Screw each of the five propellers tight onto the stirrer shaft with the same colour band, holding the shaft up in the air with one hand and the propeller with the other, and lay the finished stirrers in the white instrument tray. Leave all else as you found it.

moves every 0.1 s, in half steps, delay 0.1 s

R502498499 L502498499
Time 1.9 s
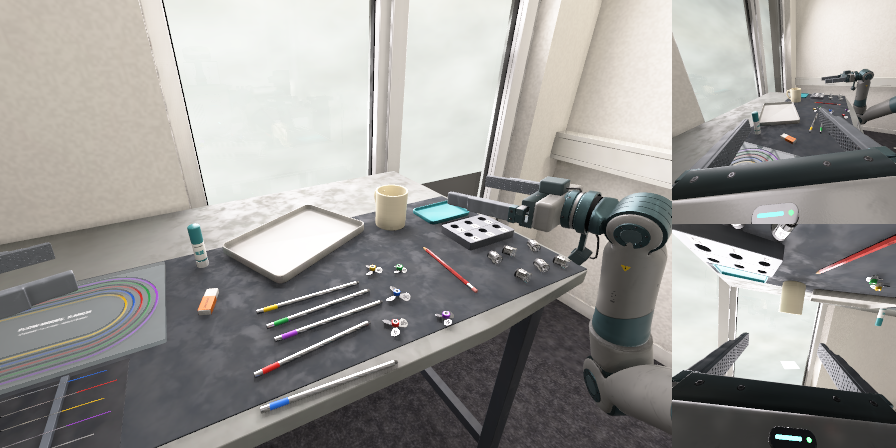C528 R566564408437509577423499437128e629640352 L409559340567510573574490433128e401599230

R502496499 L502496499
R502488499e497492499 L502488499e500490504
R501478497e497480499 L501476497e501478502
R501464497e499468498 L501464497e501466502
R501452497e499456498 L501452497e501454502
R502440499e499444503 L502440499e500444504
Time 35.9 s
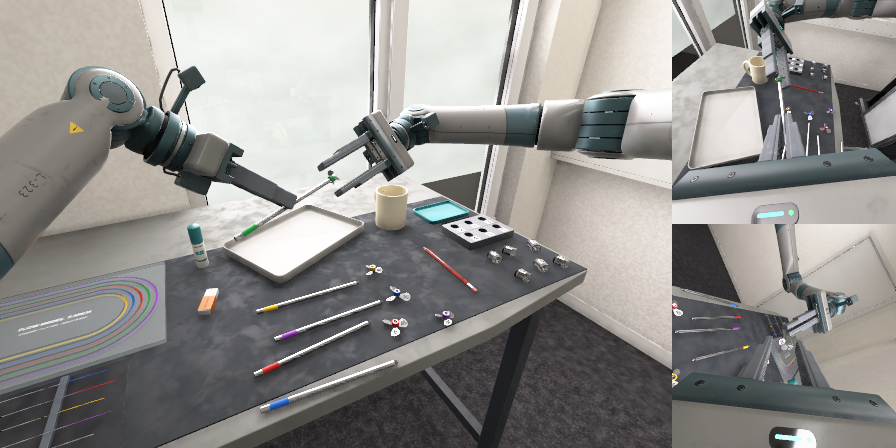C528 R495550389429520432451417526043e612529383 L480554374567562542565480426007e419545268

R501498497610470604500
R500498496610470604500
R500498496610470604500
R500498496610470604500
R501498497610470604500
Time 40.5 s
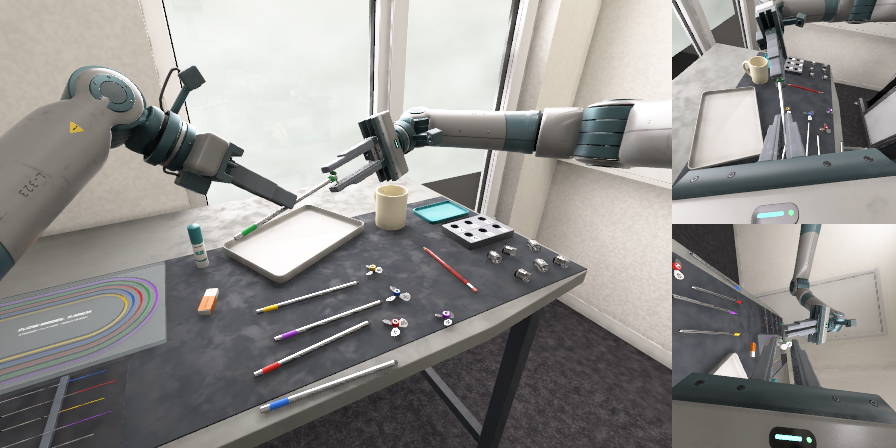C528 R495550389429518432459411519026e612532383 L480554374567561542565480426007e419545268

R501496497390528396500
R501496497389528394500
R501498497389528394500
R500498496389528394500
R500498496390528396500 L498498496501500502500
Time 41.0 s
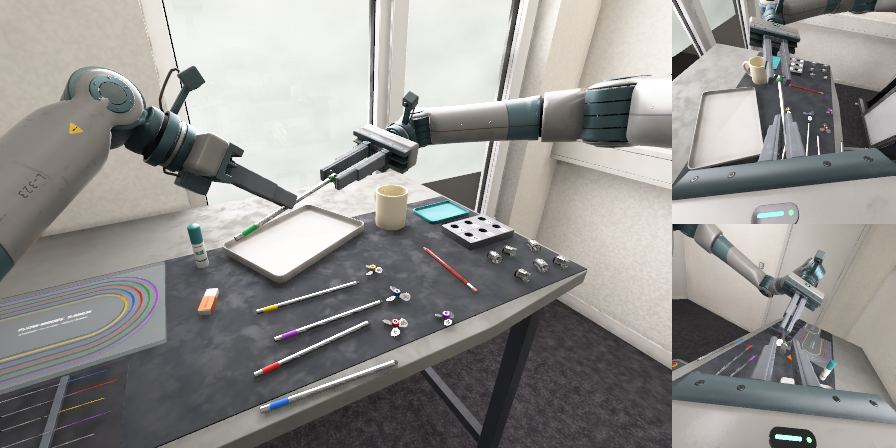C528 R495550389428518433431492572026e612524384 L480554374567561542565480426007e419545268

R500498496390528396500e480454509
R500498496390526396500
R500496496388526397500
R500498496388526397500
R501496497388528397500
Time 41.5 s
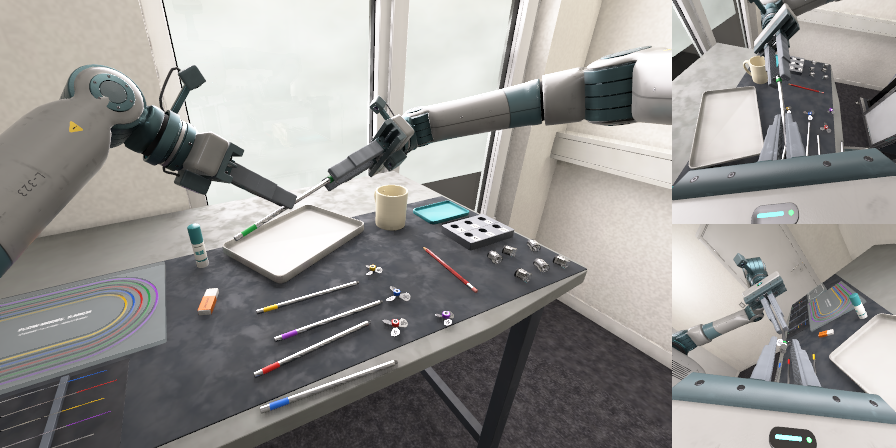C528 R495550389428519433472580552026e611515385 L480554374566562542565481426007e419545268

R501496497407522414500
R501496497439514443500
hold
hold
R501498497496502497500
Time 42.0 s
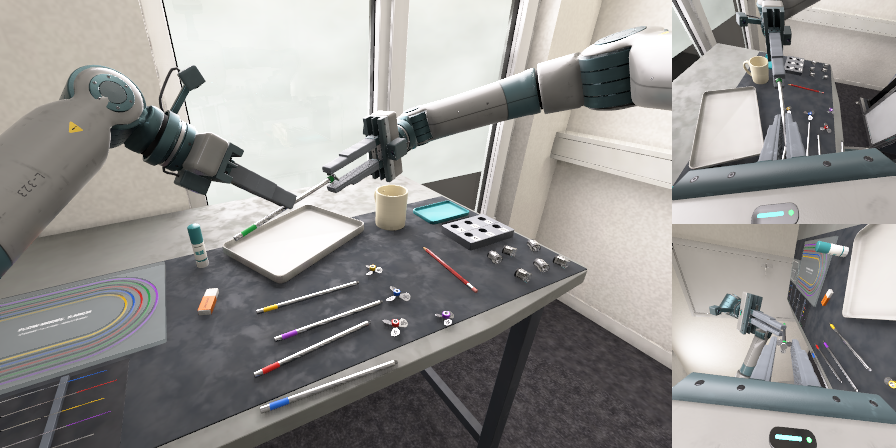C528 R495550389429519432519598508026e608509386 L480554374566562542565481426007e419545268

hold
hold
hold
R501496497501500502517
hold
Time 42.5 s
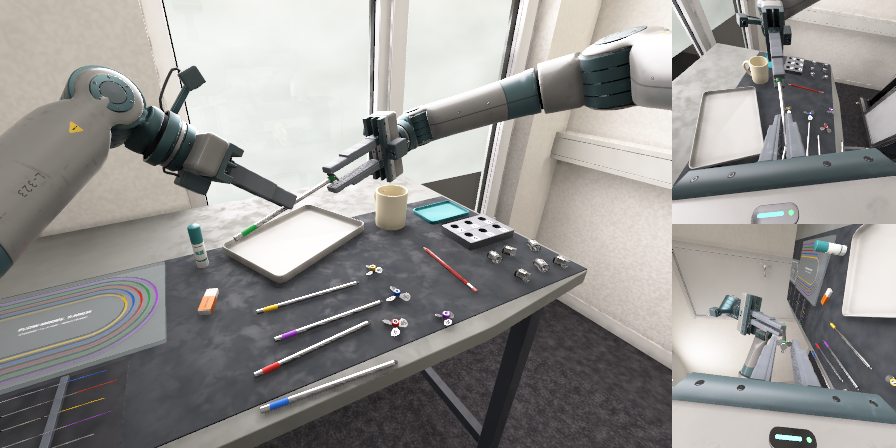C528 R495551389429519433519598507026e609509386 L480554374566562542565481426007e419545268

hold
hold
R500498496516496516500
R500498496548486546500
R500498496580478575500
R501498497600474594500e501536497
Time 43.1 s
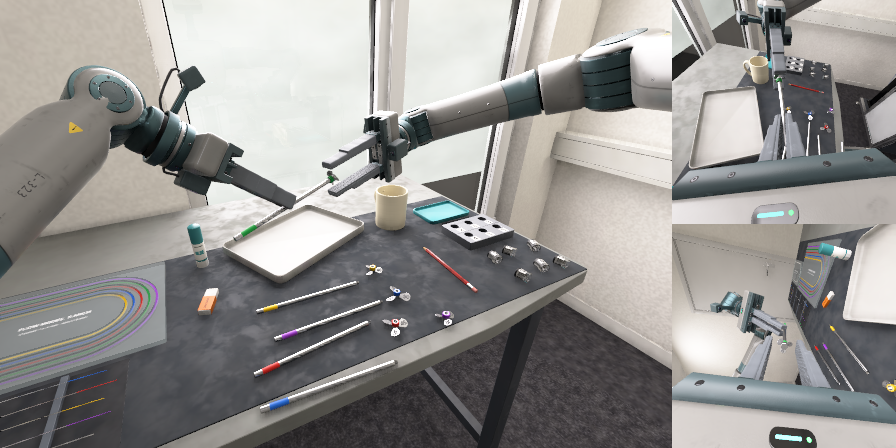C528 R495550388429519432511598516043e609510386 L480554374566562542565481426007e419545268

R501498497608472600500
R501498497609470602500
R501498497610470604500
R501498497610470604500
R501498497610470604500
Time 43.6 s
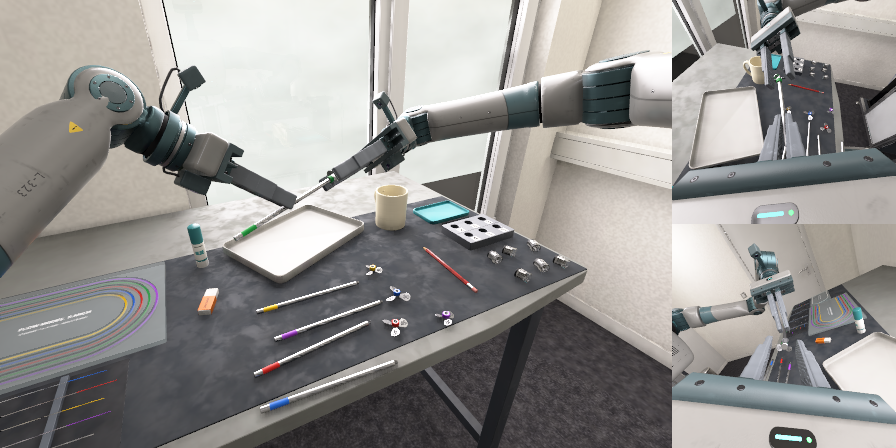C528 R495550388429519432448552568043e611517385 L480554374566562542565481426007e419545268

R501498497610470604500
R499498498610472604500
R498498496610472604500
R500498496610470604500
R500498496612470603500e493538495
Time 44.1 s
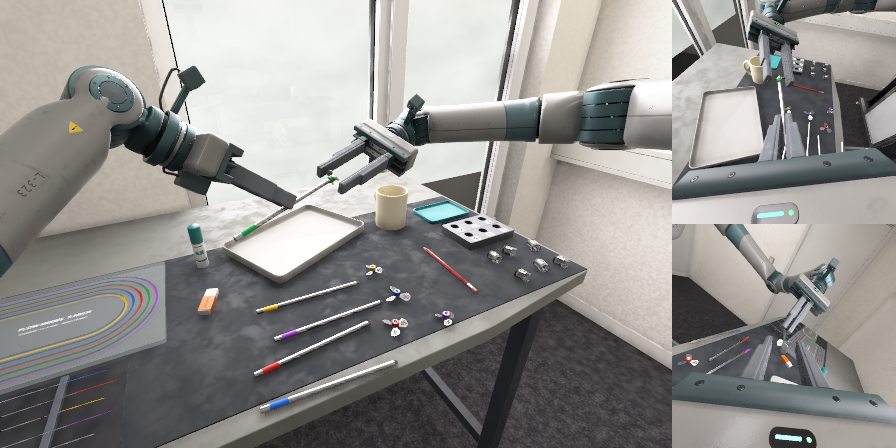C528 R495550389429519432432454557043e611526384 L480554374566562542565481426007e419545268

R501498497610470604500
R499498498610470604500
R499496498610470604500 L501496497
R501496497610470604500
R500498496611470606500
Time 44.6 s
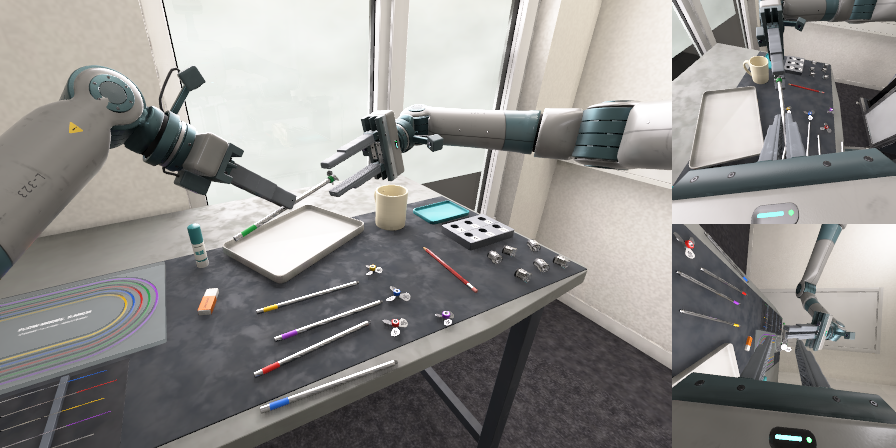C528 R495550389429520432483402489043e611534382 L480554374566562542565481426007e419545268

R500498496611470606500e485538490
R501498497610470604500
R501498497610470604500
R499498498610470604500
R498498496610470604500
